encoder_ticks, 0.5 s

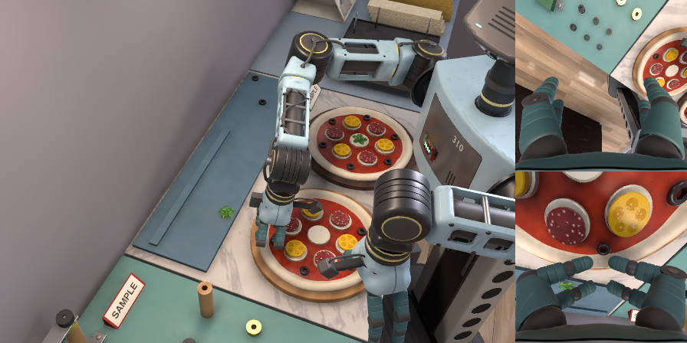R joints 100 11 -99 85 90 -83 -2, 497 15 44, 17 -4 -98, 25 97 1, 16, tips 19 -17 109, 19 16 109, -19 15 108, -19 -15 109. L joints -10 135 28 96 -45 95 -66, 417 318 266, 0 0 -100, 0 -100 0, 112, tips 19 66 131, 19 -66 131, -19 -66 131, -19 66 131. Torso joints 618. Base. Camera 676 659 964, -16 -66 -73, -98 22 2
3184,2169,924,3014,3072,1101,2028,16,19,-17,109,19,16,109,-19,15,108,-19,-15,109,1932,3584,2362,3144,1541,3129,1296,112,19,66,131,19,-66,131,-19,-66,131,-19,66,131,618,0,0,2048

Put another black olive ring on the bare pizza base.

3225,2388,912,3209,3079,1084,2050,21,19,-19,109,19,19,109,-19,18,109,-19,-19,109,1932,3584,2362,3143,1542,3130,1296,112,19,66,131,19,-66,131,-19,-66,131,-19,66,131,617,0,0,2048
